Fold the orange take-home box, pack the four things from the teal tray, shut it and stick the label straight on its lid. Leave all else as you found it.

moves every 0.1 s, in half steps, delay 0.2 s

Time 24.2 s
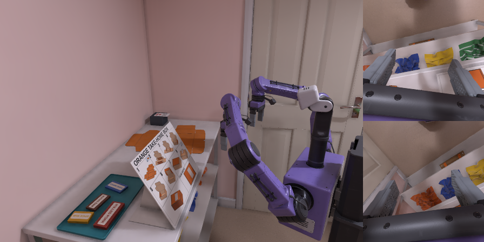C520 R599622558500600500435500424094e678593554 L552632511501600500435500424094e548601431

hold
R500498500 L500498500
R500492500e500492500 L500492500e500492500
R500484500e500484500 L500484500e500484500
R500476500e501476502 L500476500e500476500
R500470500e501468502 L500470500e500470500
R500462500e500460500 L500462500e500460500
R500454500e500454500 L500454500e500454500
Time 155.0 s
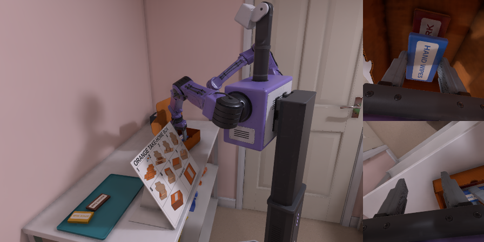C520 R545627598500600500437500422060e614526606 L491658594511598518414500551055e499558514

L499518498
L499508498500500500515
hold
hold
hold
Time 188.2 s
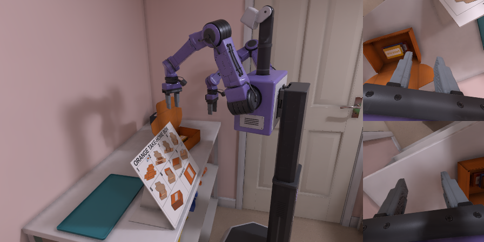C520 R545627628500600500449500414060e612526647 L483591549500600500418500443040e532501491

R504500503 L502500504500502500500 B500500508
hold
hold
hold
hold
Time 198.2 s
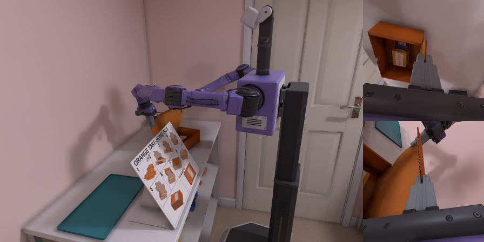C520 R489608620427513433463409522002e604565661 L451623571521595521414508551002e489562492

R503516496522498538500
R501516497522498538500
R501516497522498538500
R500516500524498537500
R499516498524498537500
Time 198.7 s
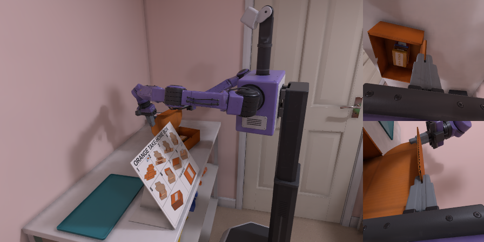C520 R489611620425502434494400504002e606573661 L451623571521595521414508551002e489562492

R500516500523498535500
R499512498515498524500
R499506498506498508500
R501498497493498488500
R501494497486498473500
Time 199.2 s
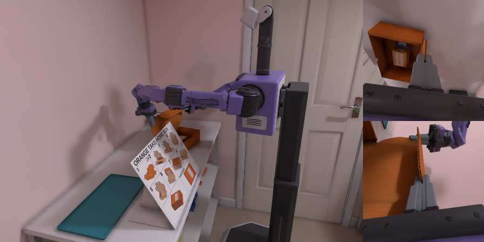C520 R489614620425493434519403489002e605580660 L451623571521595521414508551002e489562492

R501490497480498466500
R501490497479498464500
R499490498479498464500
R497490499479498464500
R497490499479498464500
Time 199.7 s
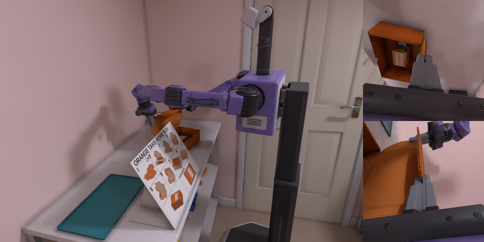C520 R489612620425501434497400502002e606575661 L451623571521595521414508551002e489562492

R497490499479498464500
R496490500479498464500
R496490500479498464528
R496492500481500469500
R496492502486500478525
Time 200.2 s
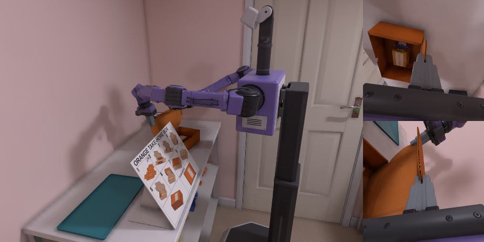C520 R489609620427512433468407519002e605568661 L451623571521595521414508551002e489562492

R501492506491500487500
R506494508494498492500
R506496506
hold
hold
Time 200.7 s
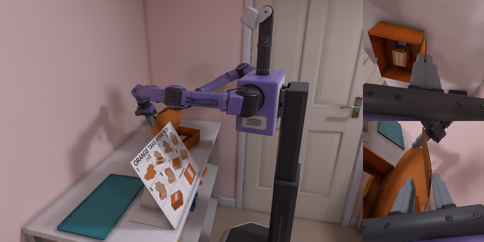C520 R489607621429516431455415527032e604563661 L451623571522595521414508550002e489562492

hold
R520492525497502495505
R537486548497500490500
R537488548505490497500
R521494527515478508497
R507500510524472515500
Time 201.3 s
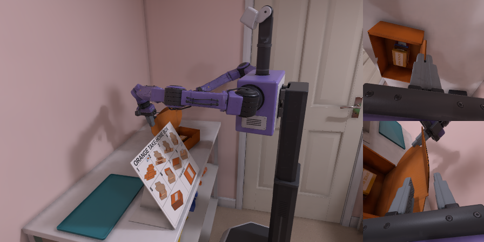C520 R492606626429517432452417528037e608562661 L451623571522595521414509551002e489562492

R501502502526470515500
R501504502527470517500
R504502503527468517500
R505502504527468517500
R503504505527470517500
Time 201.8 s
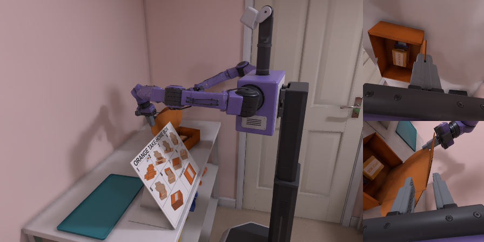C520 R495606629442524422457410504034e604560660 L451623571522595521414509551002e489562492

R501504506527470517500
R501504506527470517500
R501504506526470515500
R499504507526470515500
R499506507527470517500
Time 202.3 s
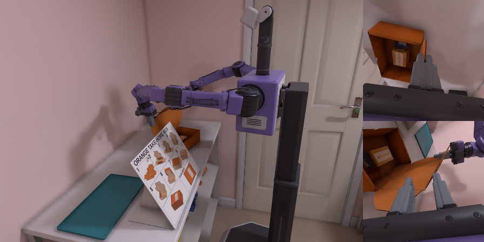C520 R496607631459535416474407475034e595559658 L451623571522595521414508551002e489562492

R499506507527470517500
R499506507527470517500
R500504509527470517500
R498504510527470517500
R498506510527470517500
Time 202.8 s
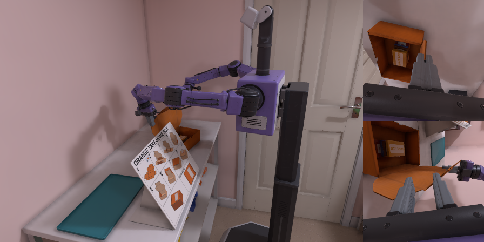C520 R496608633474548417496413451034e588558655 L451623571522595521414508551002e489562492

R498506510526470516500
R498506510526470516500
R498504510527468517500
R497504511527470517500
R497504511527470517500
